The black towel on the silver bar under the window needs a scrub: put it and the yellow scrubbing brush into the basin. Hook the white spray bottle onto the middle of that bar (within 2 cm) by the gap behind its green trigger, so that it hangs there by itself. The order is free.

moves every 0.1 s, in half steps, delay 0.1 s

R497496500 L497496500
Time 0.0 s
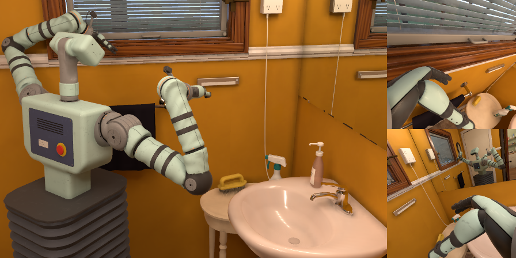C520 R498596615482543588598499520081t513490603i518589604m503590605e501646550 L413573716579558481499471404080t513510603i518411604m503411605e310570708

R493496500500498503500t500506501i500494501m500494500 L498494494501498502500
R488496501497496510500t500511501i500489501m500488500 L498488487502494506500
R481496501496492518500t500511501i500487501m500488500 L505480476503490510500
R475498503492488523500t500512500i500489500m500488500 L515474469505488514500
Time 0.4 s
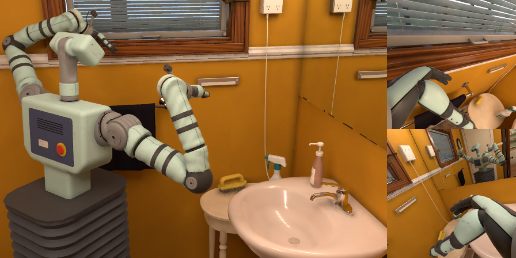C520 R496596615478543587597505522071t513498605i518580606m503581605e502645550 L413572714578561484503471404080t513510603i518411604m503411605e311569707

R472498505489488530500t500505500i500498500m500499500 L533468464508490514500
R465498506485486538500t501518500i500490500m500494500 L551462458507494513500
R459500505480486544500t500502500i500498500m500497500 L572464453503500510500
R452500502473486549500t500512499i500493499m500494499 L591474449497506510500
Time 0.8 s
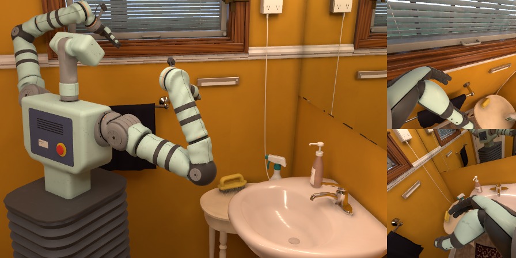C520 R489596616458543580590531530048t513511605i518570606m503574605e505639551 L422565706572569492512476404080t513510603i518411604m503411605e323558703

R446498500467486553500t500495500i500502500m500499500e520454518 L606490448493514510500
R443496497460488558500t500495500 L614504450487520509500
R444494494455492557500 L617522453481522508500
R447492494450496558500 L613536455477524506500
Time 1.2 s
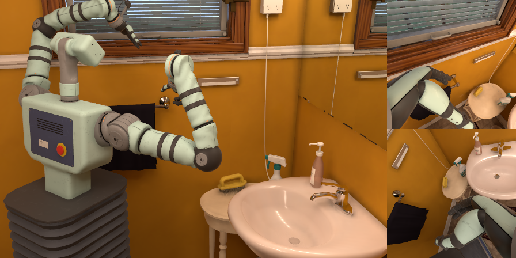C520 R477597615435540564566572523049t513509605i518571606m503571605e509628554 L446565694563574479504470405080t513510603i518411604m503410605e347550699

R449492497448500557500 L608548459476524505500
R454492501447502556500 L604556460476524505500
R460494509447504556500 L599566463474526504500
R465498520448508557500 L597576467474526501500
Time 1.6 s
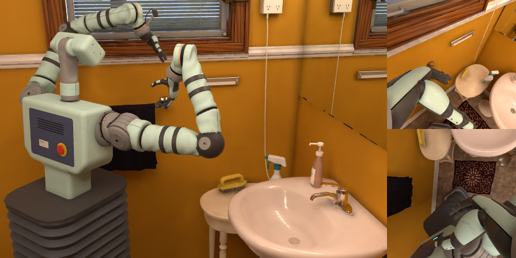C520 R466595615420531550529595488051t513507605i518571606m503571605e510619557 L471577684552572455490453412080t513510603i518411604m503410605e372555698

R470502534453514558500 L594584469474524499500
R474504546457516560500 L589590473473522497500
R478506555463520561500 L583598475474520494500
R483510562467524561500 L577604477474520492500
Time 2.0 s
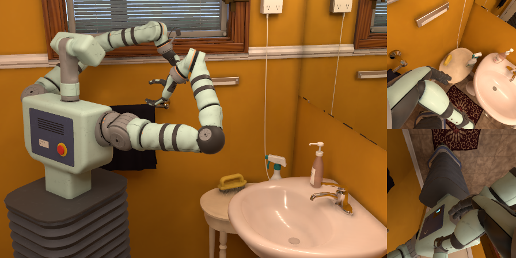C520 R461596623415512551484587454052t513507605i518571606m503571605e510615557 L491596677541562433476437426080t513510603i518411604m503410605e393570699

R486512567470526561500 L568612481477518489500
R491510570473528561500 L562618483478516486500
R494510571474530560500 L551624485477516485500
R498512573473532559500e501518502 L542630487478514484500e531606492
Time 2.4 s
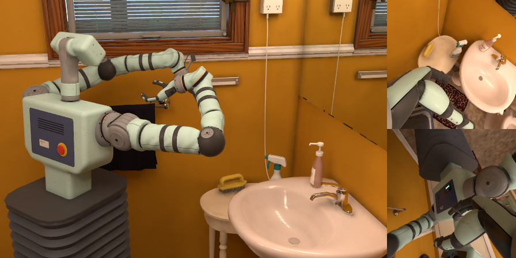C520 R459598639426488567440557444052t513507605i518571606m503571605e510617557 L506621672534546418462427443080t513510603i518411604m503410605e406592698

R501514573473532559500e502518506 L531634488480510482500
R503516572472532557500e505530514 L519634489479508481500
R507518574469532557500 L505638489479506481500e502612496
R508518573469530557500 L493638490482502481500e490610497
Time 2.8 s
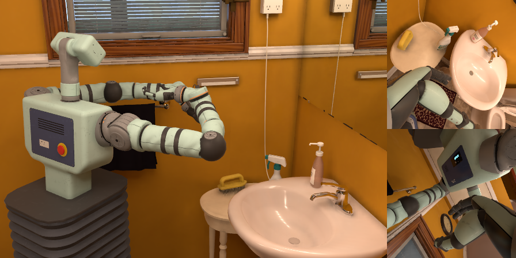C520 R461601655452478585412512453052t513507605i518571606m503571605e511622559 L513650668531528409449425459080t513510603i518411604m503410605e411615697

R510524572467528556500 L480638490480500482500e480610497
R509528570465526555500 L467636489477498482500e472610495
R506532570463524554500 L453630489476494483500
R501536570460522554500 L439620490474492484500
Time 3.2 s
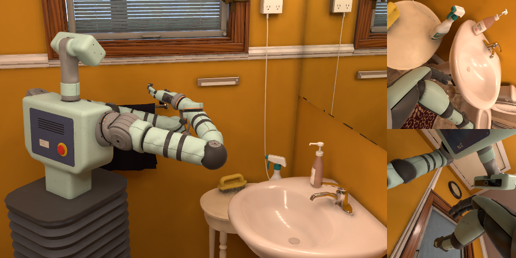C520 R464606670475484595409470471052t513507605i518571606m503571605e513632566 L510677666533511406440426470080t513510603i518411604m503410605e407639697

R495540568457520550500 L423612496472490485500
R489544567456518549500 L412602502471488487500
R480546568455516547500 L399588506472486485500
R472548567454514546500 L387574515473484487500
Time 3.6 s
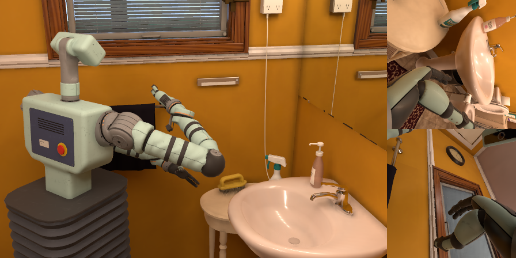C520 R465618687491513599430428503052t513507605i518571606m503571605e513645577 L492704666541485410433429481080t513510603i518411604m503410605e391666696

R461548565452512542500 L379560520476482488500
R450546563449508539500 L372550524481484487500
R437542560448506537500 L366538523483486487500
R427536560447506533500 L360528522486486488500e368546450
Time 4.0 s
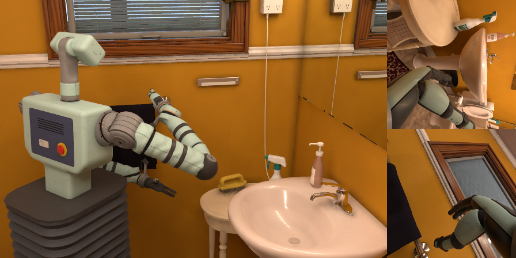C520 R456630702488545589457417536052t513507605i518571606m503571605e508657596 L466716671550467420429432483080t513510603i518411604m503410605e363685692

R419526556449504525500 L361518516490488490500e372534439
R414516552451504518500 L366508513496492491500e383518447
R418504544457506512500 L381500507499496491500
R425494539461506508500 L395494502500498493500
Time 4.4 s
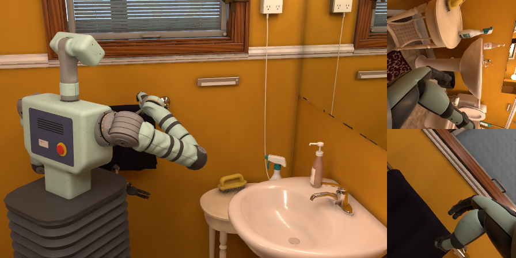C520 R439637713480571567473430566052t513507605i518571606m503571605e500659620 L437720674555460427426436479080t513510603i518411604m503410605e334692681

R436486534469508505500 L413490499
R445480527477508502500 L429488497500500497500
R457478519483508500500 L444488494502500496500
R469480512489506498500 L459488495
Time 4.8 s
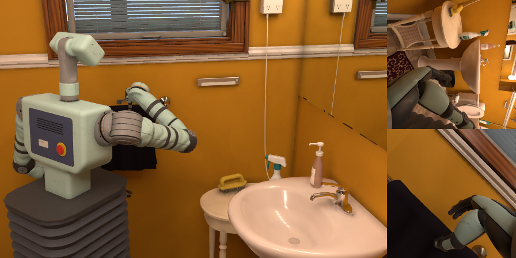C520 R425635721481584551480445581052t513507605i518571606m503571605e491650640 L418719674555460427425438477080t513510603i518411604m503410605e317689676

R482484506494504499500 L475492496
hold
R500496497
hold
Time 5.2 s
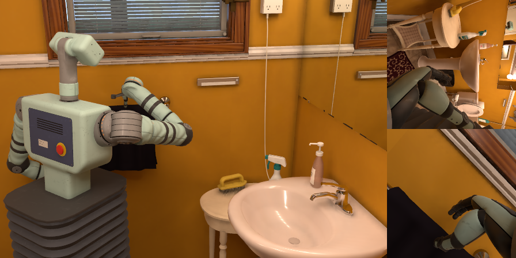C520 R422633722483586548482449584052t513507605i518571606m503571605e487645646 L413718674555460427424439477080t513510603i518411604m503410605e312688674

L500496497
hold
hold
R499494496
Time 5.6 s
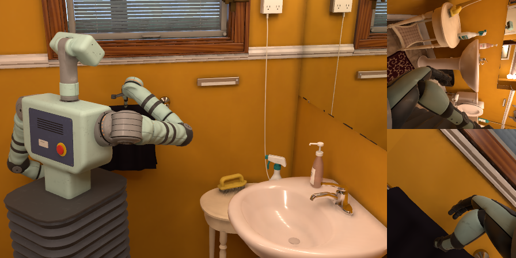C520 R422633722482586548482449584052t513507605i518571606m503571605e487646646 L414718674555459427424439477080t513510603i518411604m503410605e312688674

R501494494
hold
hold
hold
R502506506t500504500i500497500m500495500
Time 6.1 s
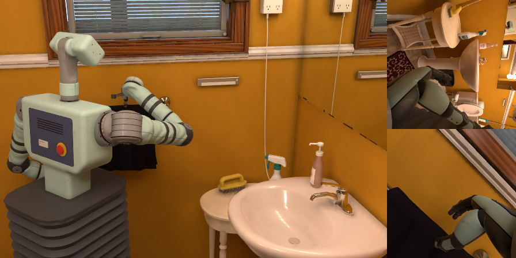C520 R422632722482586548482449584052t513507605i518571606m503571605e487645646 L414718674555459427424439477080t513510603i518411604m503410605e312688674

R503514515498502501500
R503520518t500504500i500497500m500495500
R503522518498502501500t500504500i500496500m500495500
R501522514t500504500i500495500m500495500
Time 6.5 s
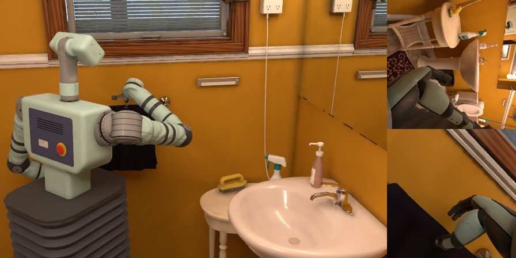C520 R423635725482586548483450585045t513510605i518568606m503567605e486647646 L414718674555459427424439477080t513510603i518411604m503410605e312688674

R498520511t500504500i500494500m500495500
R497518510t500504500i500494500m500495500
R496516508t500505500i500493500m500495500
R497510502t500505500i500493500m500495500
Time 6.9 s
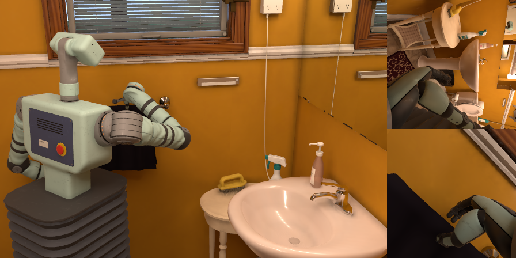C520 R422641728482586547483450585034t513515605i518562606m504561605e485650646 L414718674555459427424439477080t513510603i518411604m503410605e312688674

Rt500505500i500493500m500495500
Rt500505500i500493500m500495500
R500496497t499506500i500493500m500495500
Rt499506499i500492499m500494499
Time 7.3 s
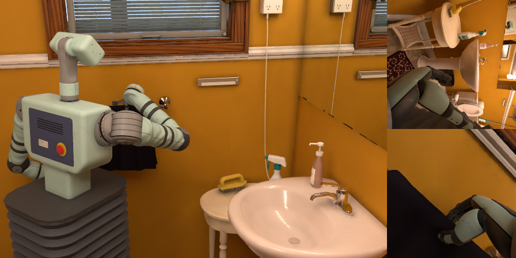C520 R422642729482586547484450585022t513520605i518555606m504555606e484650646 L414718674555459427424439477080t513510603i518411604m503410605e312688674

Rt500506500i500490499m500494500
Rt500507499i500495498m500493499
Rt500504499i500493498m500497499
Rt501519494i499483494m500492496
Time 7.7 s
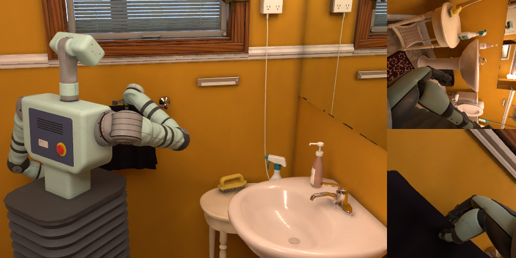C520 R422642729482586548484450585018t513522605i518552607m503553607e484650646 L414718674555459427424439477080t513510603i518411604m503410605e312688674

Rt503532487i498475490m501487494
Rt505540480i497469485m501484492
R501496494t505539480
R505482486
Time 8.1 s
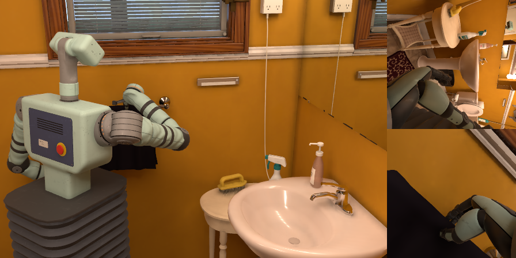C520 R422642729482586548484450585014t513524605i518550607m504552606e484650646 L414718674555459427424439477080t513510603i518411604m503410605e312688674

R508464477
R513450471t505532483m500487494
R515440469t505531482i498475486
R520428466503504498500
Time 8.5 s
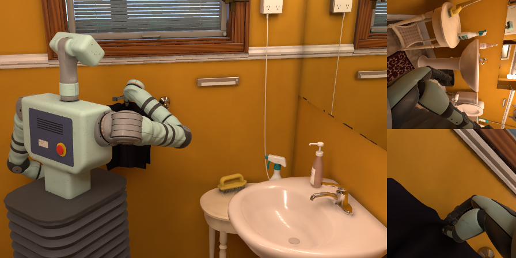C520 R423635725482586548484450585002t512531603i517545605m504546604e486647646 L414718674555459427424439477080t513510603i518411604m503410605e312688674

R525420462505506496500t505532482i498474486m500489495
R531410461508508497500
R536404461509510496500m500488494
R539400462510512493500t506533481i497473485
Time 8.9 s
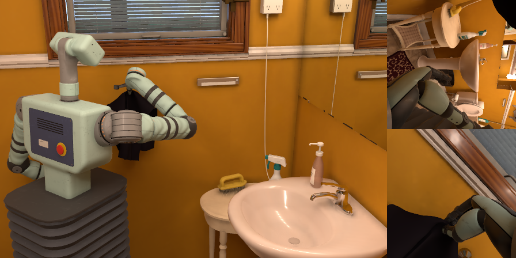C520 R429619718486585551486447584002t512531603i518545606m504546605e492636646 L414718674555459427424439477080t513510603i518411604m503410605e312688674

R539400462510512493500
R536400461511512495500
R538400463511512495500t505534481
R538402463509510496500e516432481
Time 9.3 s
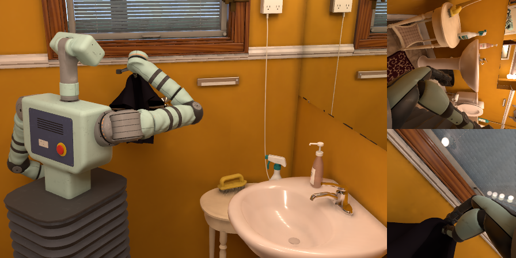C520 R437600712493581558490442581002t512530603i518544606m506545604e497620644 L414718674555459427424439477080t513510603i518411604m503410605e312688674

R536406464509510496500e513440481
R529422469508508494500e508452484
R521444478505506496500
R511470487503504498500
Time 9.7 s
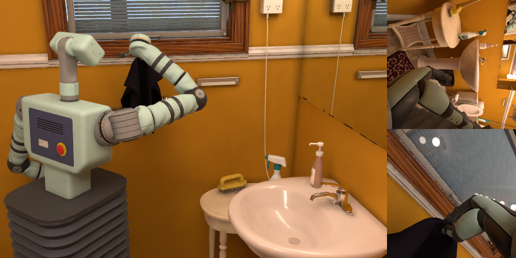C520 R446578704502577564494436577002t512530603i518544606m507545605e500607640 L414718674555459427424439477080t513510603i518411604m503410605e312688674

R502488496
R499496498
hold
hold
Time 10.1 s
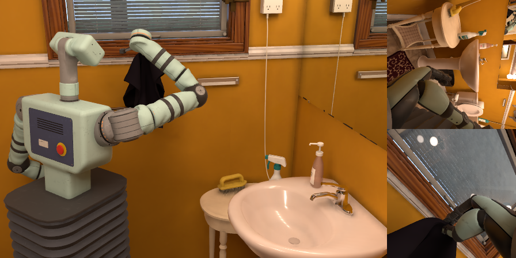C520 R447574703503576565495435576002t512530603i518544606m507546605e501604639 L414718674555459427424439477080t513510603i518411604m503410605e312688674

hold
hold
hold
hold
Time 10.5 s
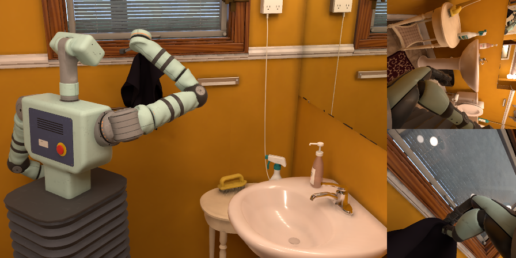C520 R447574703504576565495435576002t512530603i518544606m507545605e501604639 L414718674555459427424439477080t513510603i518411604m503410605e312688674

hold
hold
hold
hold
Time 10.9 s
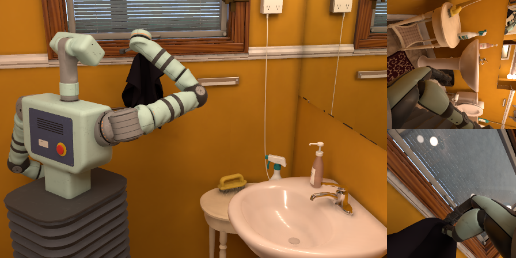C520 R447574703503576565495435576002t512530603i518544606m507546605e501604639 L414718674555459427424439477080t513510603i518411604m503410605e312688674

hold
hold
hold
hold
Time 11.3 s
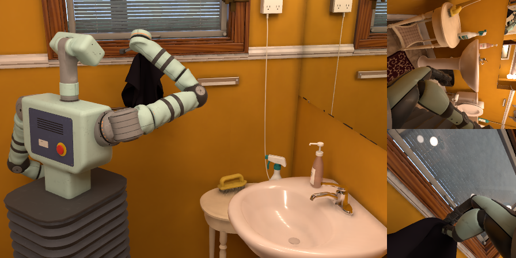C520 R447574703503576565495435576002t512530603i518544606m507546605e501604639 L414718674555459427424439477080t513510603i518411604m503410605e312688674

hold
hold
hold
hold
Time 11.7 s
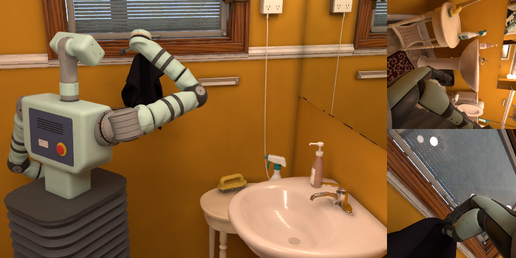C520 R447574703503576565495435576002t512530603i518544606m507546605e501604639 L414718674555459427424439477080t513510603i518411604m503410605e312688674

hold
hold
hold
hold
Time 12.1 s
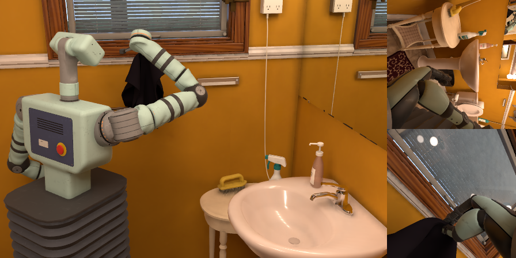C520 R447574703503576565495435576002t512530603i518544606m507546605e501604639 L414718674555459427424439477080t513510603i518411604m503410605e312688674

hold
hold
hold
hold
